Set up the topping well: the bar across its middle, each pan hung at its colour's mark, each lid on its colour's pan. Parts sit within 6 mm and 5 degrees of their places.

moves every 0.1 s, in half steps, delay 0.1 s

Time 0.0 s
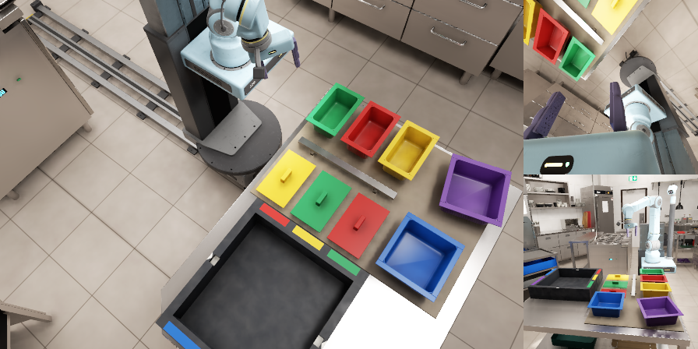C563 R495690418519598490405515474072e474624503

hold
B500500497
B500500488
B500500475
B500500463
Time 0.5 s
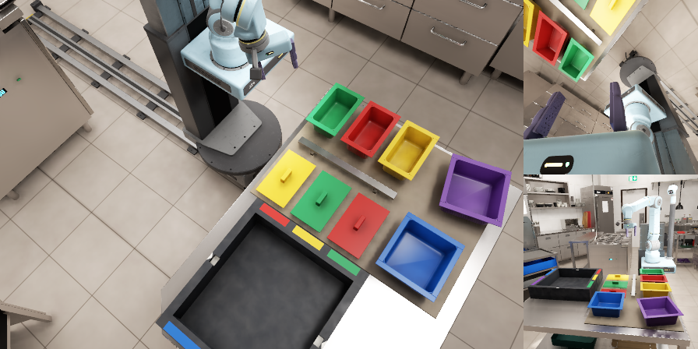C563 R493690417518598489404515476072e474624502

B500500452
B500500443
B500500435
B500500429
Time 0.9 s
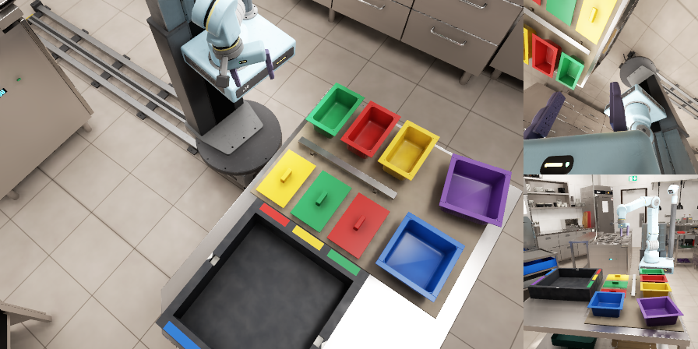C563 R476690412517598487402515491072e471624499

B500500425
B500500423
B500500423
B500500424
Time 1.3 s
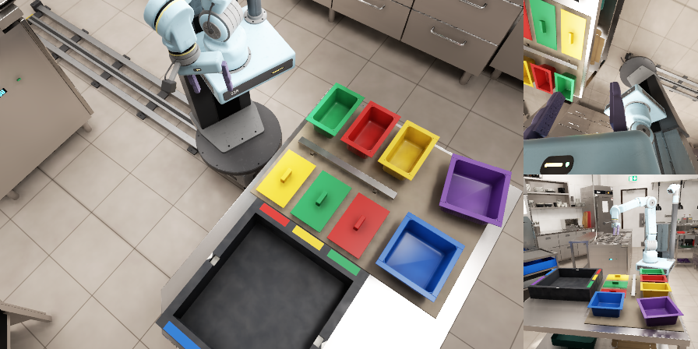C563 R450690409513598483402515513072e465624495

B500500429
B500500436
B500500444
B500500454
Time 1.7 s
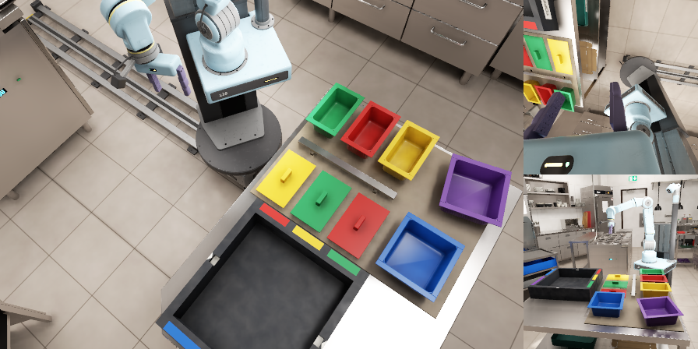C563 R427690411510598481407516533072e459624492

B500500465
B500500475
B500500488
hold
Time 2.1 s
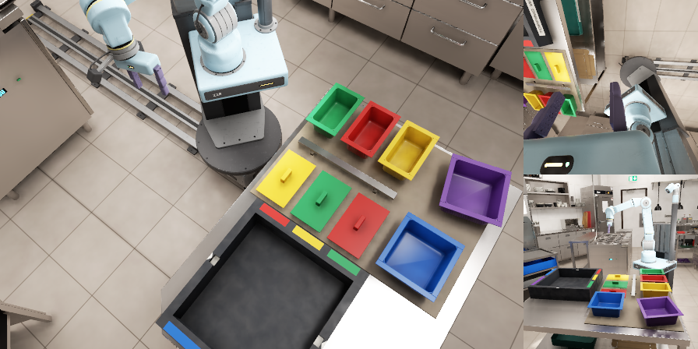C563 R416690413508598480411516542072e455624491

hold
hold
hold
R500498500
R500486500e500486500
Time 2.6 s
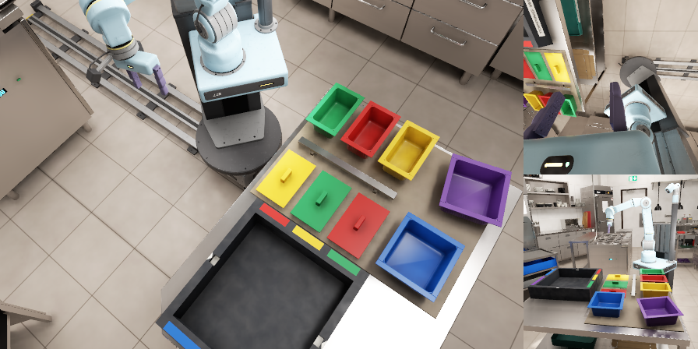C563 R416690413507598480410515542072e455624491

R500470500e500470500
R500458500e500458500
R500458500e500458500
R500462500e501458498
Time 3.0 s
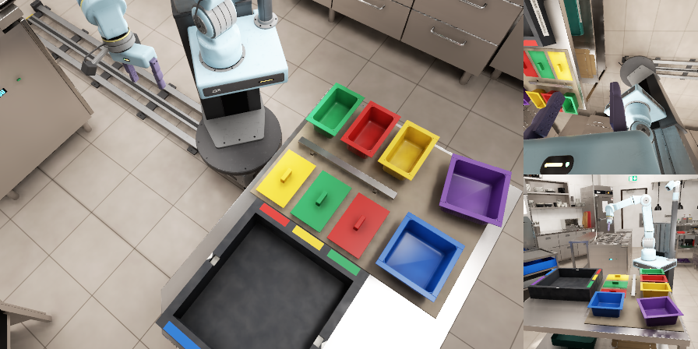C563 R416683413508598480410515542072e455619491

R500478500e501474498
hold
hold
R500500500
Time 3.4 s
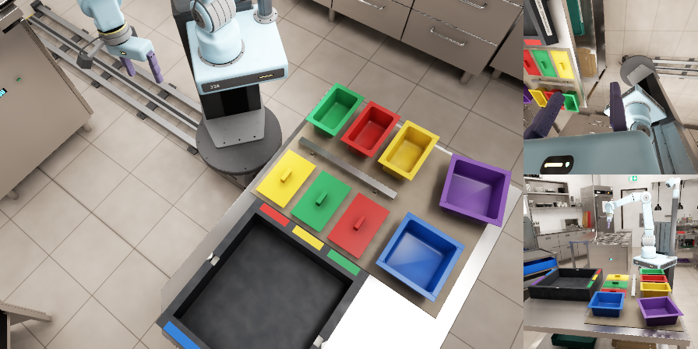C563 R416679413507598480410515542072e455613491

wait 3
R502500499
R507502496498498501500
R510506493496496501500
R515506487496496499500
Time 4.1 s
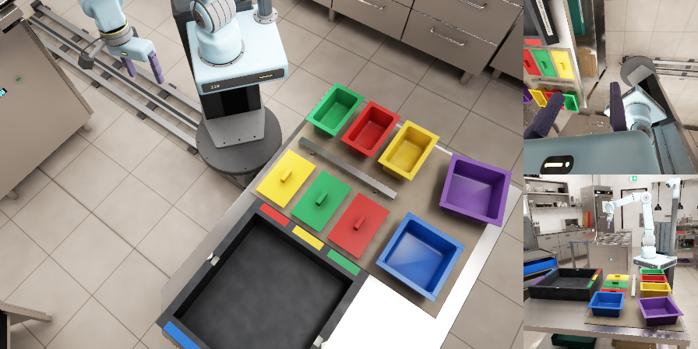C563 R417680413507598479410516541072e455613491

R521508485494494500500e510500497
R524510482492494502500e510500499
R528512481492492502500e509500502
R531512478490492501500e509502502
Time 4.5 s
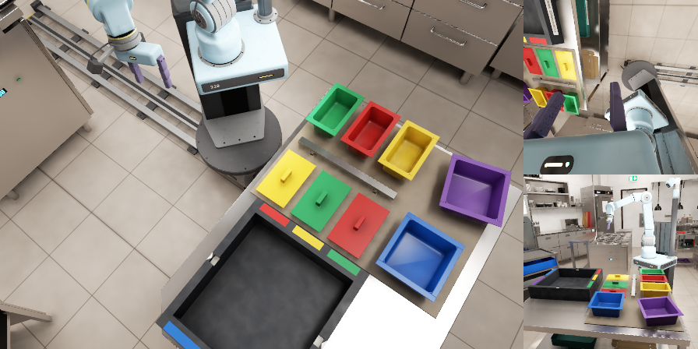C563 R421682409508596475408517536072e456613491

R535514477488492502500e511500503
R541514477488492502500e512500505
R543514477488490502500e512500505
R547516475486490502500e512500505
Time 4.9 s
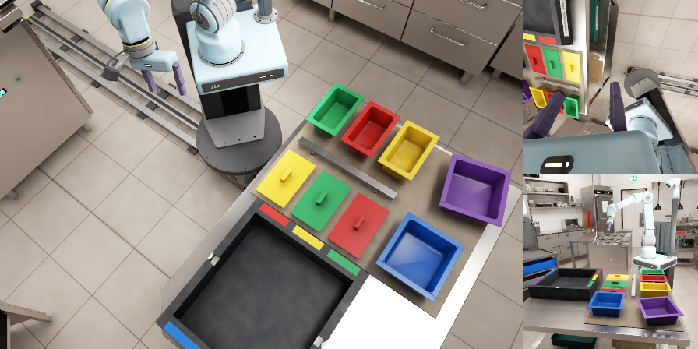C563 R430685404509594468406519529072e459614491

R549516477484492503500e514500506
R550516479484492501500e515500508
R552514480484492501500e513500509
R551514481482494503500e514500511
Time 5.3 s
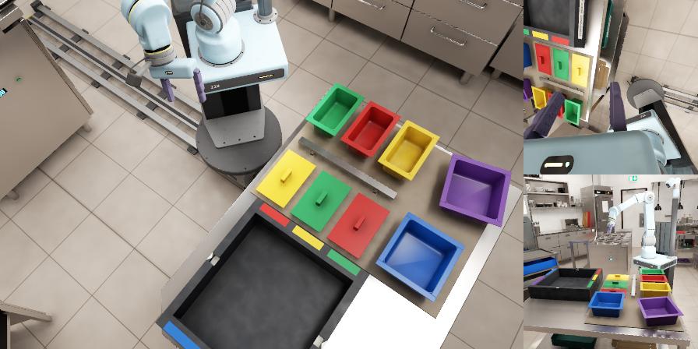C563 R440688400510590458404520520072e462614492

R554514484482496503500e514500512
R551514489482496503500e514500512
R548512492483496505500
R548512494483498505500
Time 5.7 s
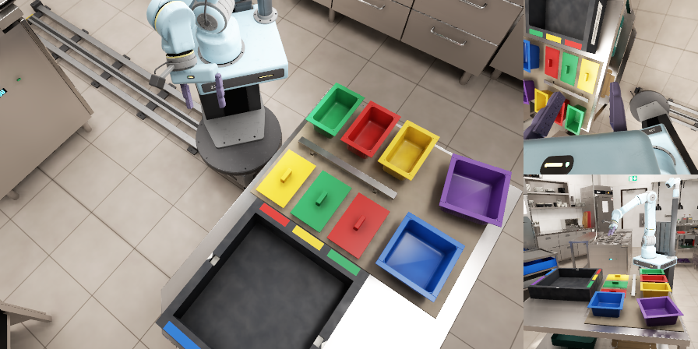C563 R451691396509584447403520514072e465614495

R545512497485498505500
R540510500485500505500e515502514
R537510505485502507500
R536510508485502507500
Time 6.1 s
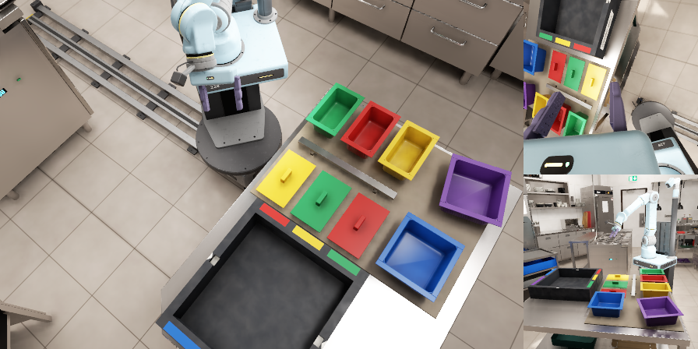C563 R461694396506578437402518512072e468614498

R530508510487502506500
R524508511488502508500
R526508515488504508500
R520506517490504507500
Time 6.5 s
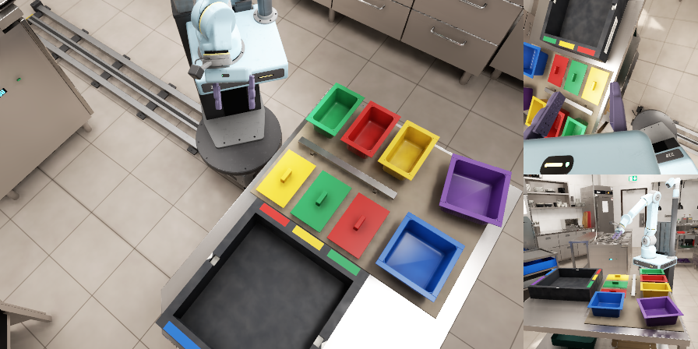C563 R467696399501571430402513512072e470614502

R514506519490504507500
R513506521490506509500
R508506520492506509500e507502517
R508504519494504508500e498500515
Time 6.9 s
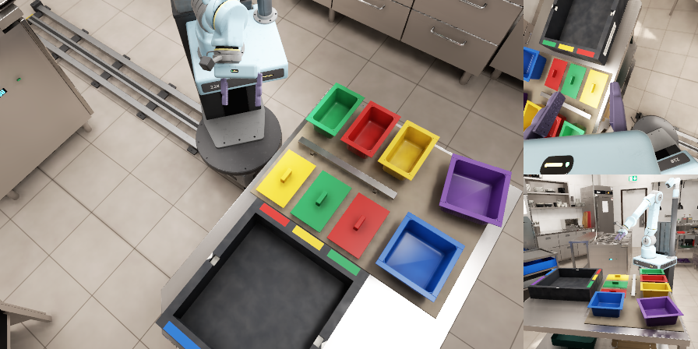C563 R470697403494566425401508515072e472614506

R501504518494504506500e498500513
R503504518493504506500e502500514
R503504518496504507500e502500512
R500502515496504507500e501500510
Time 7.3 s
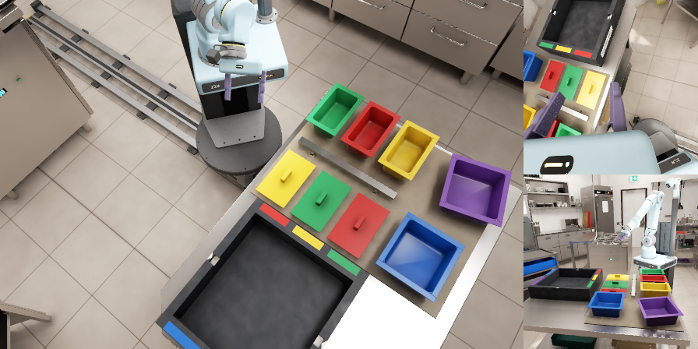C563 R471698407488562422402504518072e472614509

R500502515495504506500e500500508
R499502511e500500506
R500500506499502502500e502500506
R499500504
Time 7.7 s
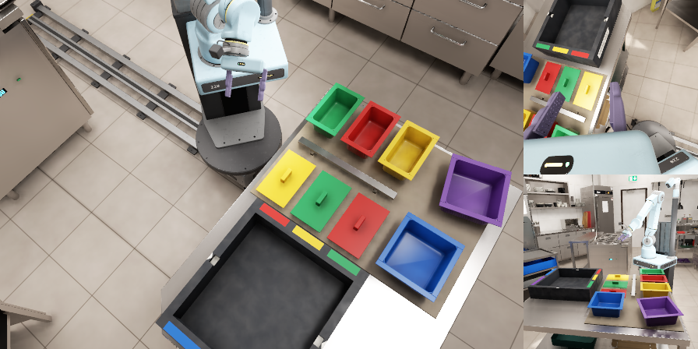C563 R471698409484559421402501520072e472614511

hold
hold
R501500502
hold
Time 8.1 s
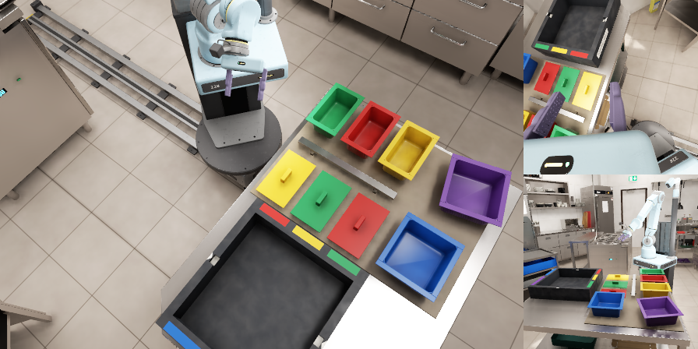C563 R471698410484559421402500520072e473614512

hold
R508500500500494500496
R520500498501484502488
R531498499502476501500
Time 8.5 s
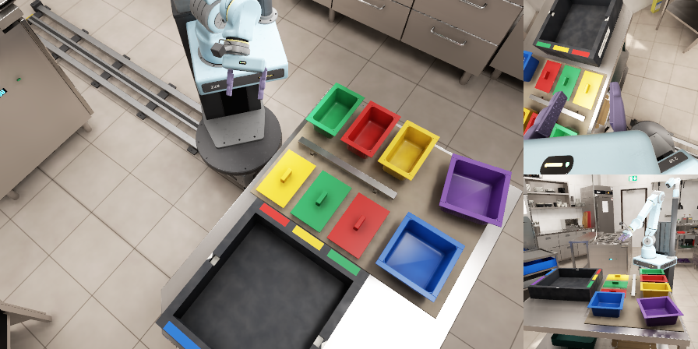C563 R472698410486559420401500517064e472614512

R542498500504468501492
R549498502504464501500
R546502501502464501491
R546508501502464501500
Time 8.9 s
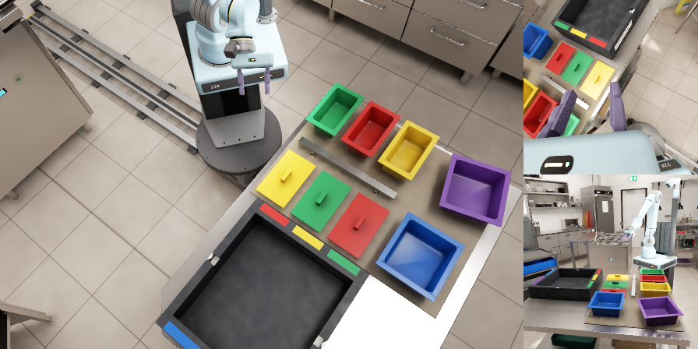C563 R481698410505561421400499493050e465613511

R546516501505466503493
R540522500503470503500
R531524499502476501500
R527524500502480499500
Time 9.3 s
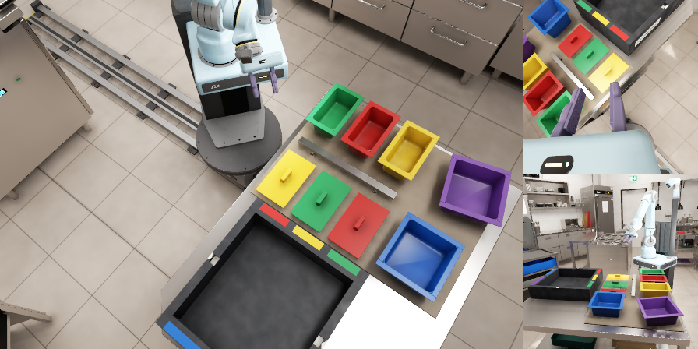C563 R490702411522563426405498470038e458612504

R528528502502480501497
R534548502502474501500e460510422
R540568502504468501500e434522380
R542586500504466501500
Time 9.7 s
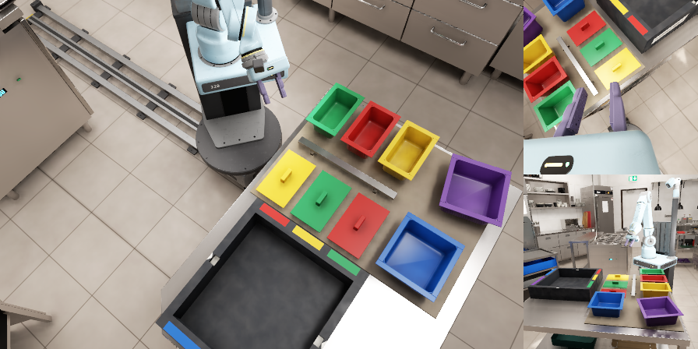C563 R497709411534565432411498454035e453613493

R542596502502466501500
R543604506502468501500e466570345
R537606505504470501500e479584354
R533602505504472501500e475596363
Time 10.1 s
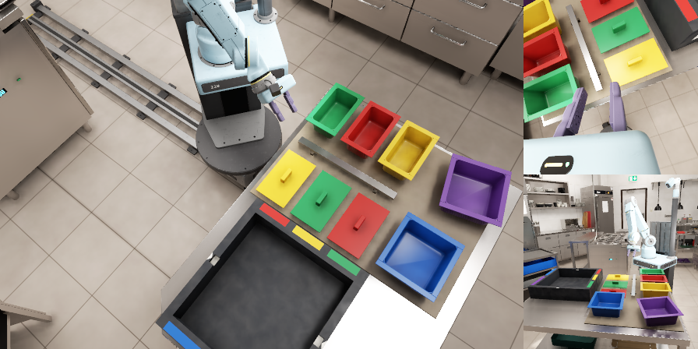C563 R507733412551567445427499431035e440629452

R531594505502474501500e467606376
R522574504502480501500e465594406
R516550504502486501500e471572438
R509526502502492499500e479544467
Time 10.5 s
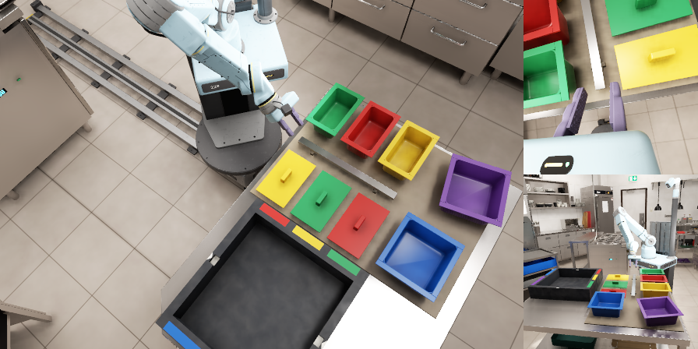C563 R512748413558568454438500422035e435646434

R502512501e485524484
Re488514493
R501500502
Re493506498
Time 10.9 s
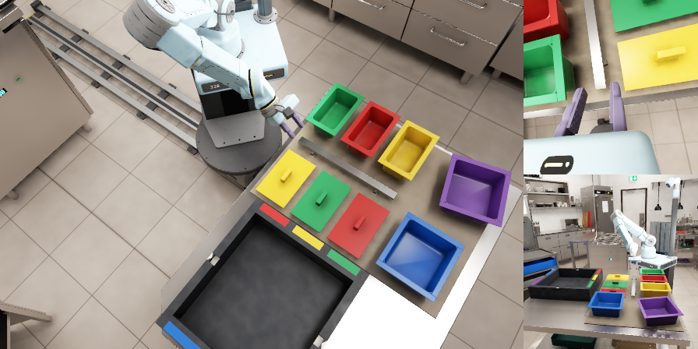C563 R513750413559568456440501420035e432652429

hold
hold
hold
R511512497e499524482
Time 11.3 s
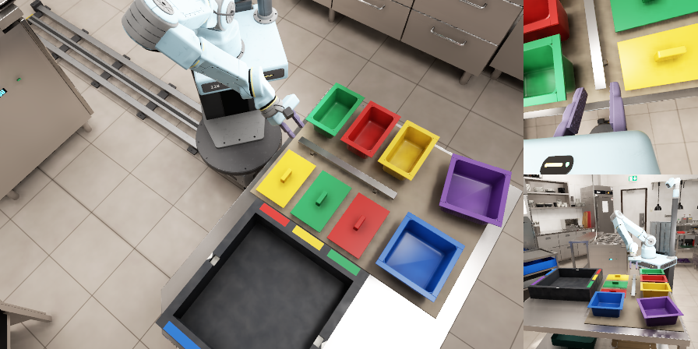C563 R513750413559568456440501420035e431653429

R524526491500498500500e500550465
R533538486499498498500e501572454
R536544487e498586451
R528540489e494580458
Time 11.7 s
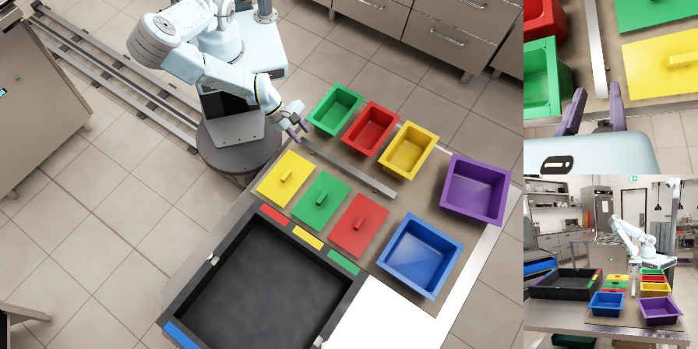C563 R518756411560567456440501420035e431662423

R517530493500500500465e498556473
R508516500e505526488
R506506506
hold
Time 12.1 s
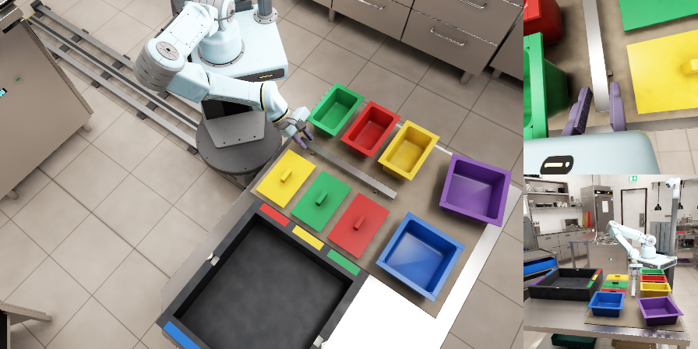C563 R522762410560567456440501420022e431675416

hold
hold
hold
hold
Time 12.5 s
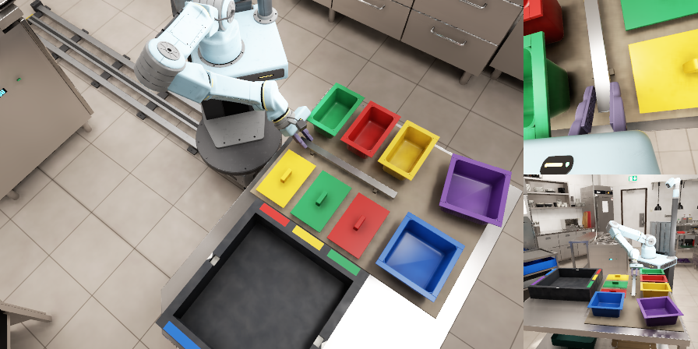C563 R522762410560567456440501420021e431675416

R500486500
R500472500
R500458500
R500454500
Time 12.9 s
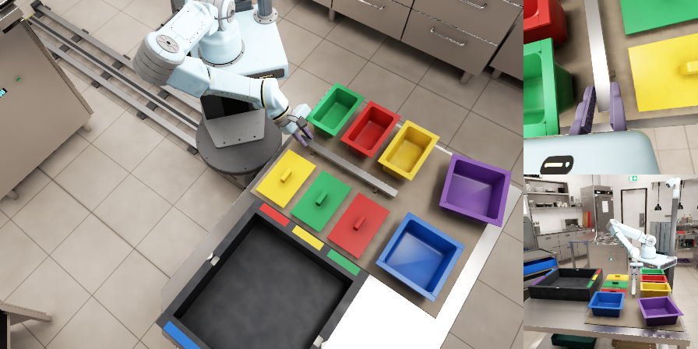C563 R522757410559568456440501420021e431669419

R500462500
R500474500
R500486500
R500492500
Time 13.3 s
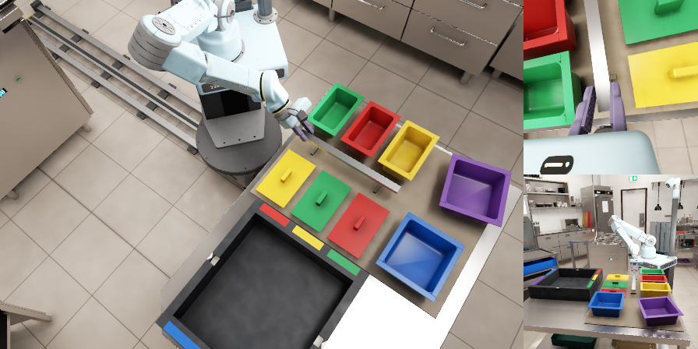C563 R522751411559568456440501420021e431663422

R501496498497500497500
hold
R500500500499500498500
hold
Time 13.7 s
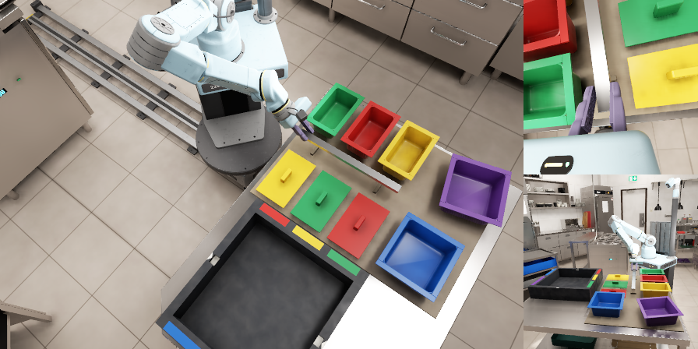C563 R522750410560567456440501420021e431663422

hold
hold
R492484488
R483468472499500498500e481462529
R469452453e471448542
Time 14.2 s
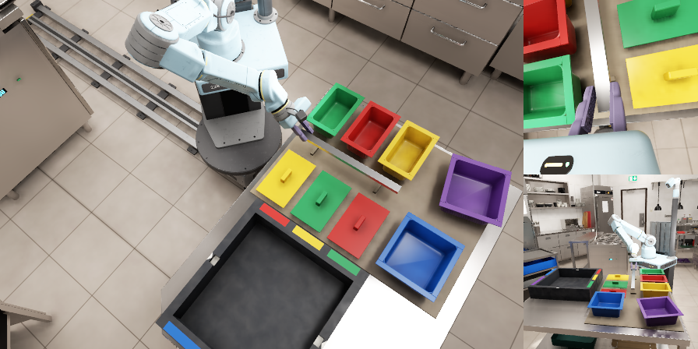C563 R520747408560567456440501420021e429659425

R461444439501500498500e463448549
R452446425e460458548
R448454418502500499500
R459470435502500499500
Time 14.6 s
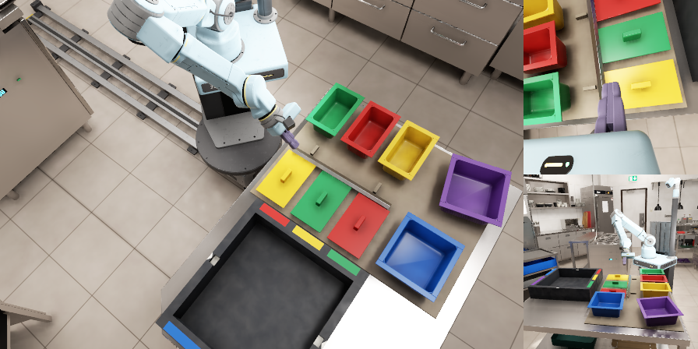C563 R512738395561567457441502420000e423651433

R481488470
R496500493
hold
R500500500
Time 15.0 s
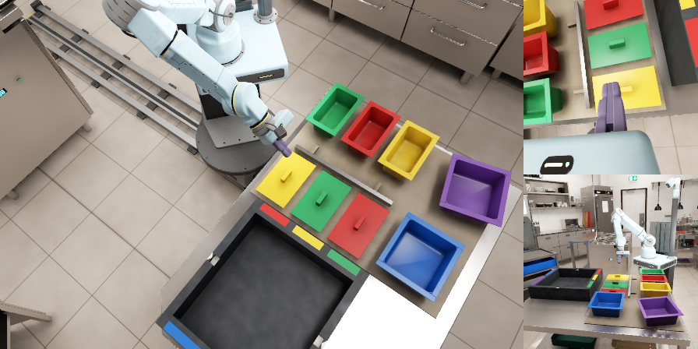C563 R508735388561567457441503420000e421648437

hold
R501500502500500500510
R509510503503500497508
R523520508508500493515
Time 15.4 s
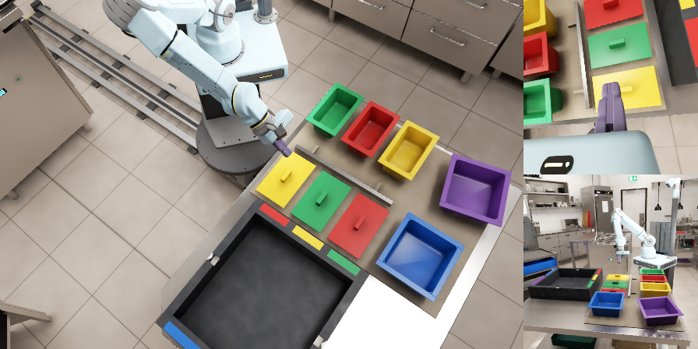C563 R508735388561567458441503420001e421648437

R539534513514500490500
R552546520517500487518
R556550521517500487500
R554550519517500487504
